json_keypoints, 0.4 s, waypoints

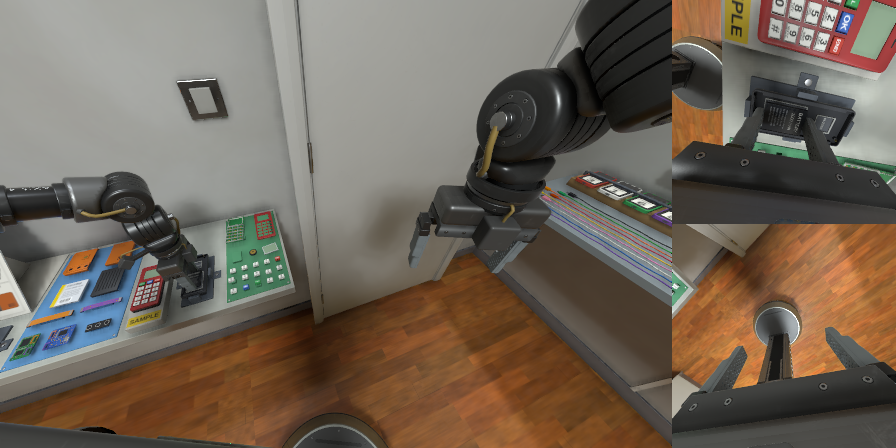R 354 -158 320, 0 0 -100, 0 -100 0, 110. L 459 442 45, 0 0 -100, 91 41 0, 55. Camera 133 6 595, 72 5 -69, 7 -100 0
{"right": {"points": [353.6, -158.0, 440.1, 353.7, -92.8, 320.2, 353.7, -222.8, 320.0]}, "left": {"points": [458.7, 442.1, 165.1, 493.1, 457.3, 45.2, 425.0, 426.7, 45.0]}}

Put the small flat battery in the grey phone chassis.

{"right": {"points": [353.2, -158.2, 440.2, 353.5, -93.0, 320.4, 353.2, -223.0, 320.1]}, "left": {"points": [458.2, 442.2, 161.3, 488.2, 455.3, 41.4, 429.1, 428.8, 41.3]}}
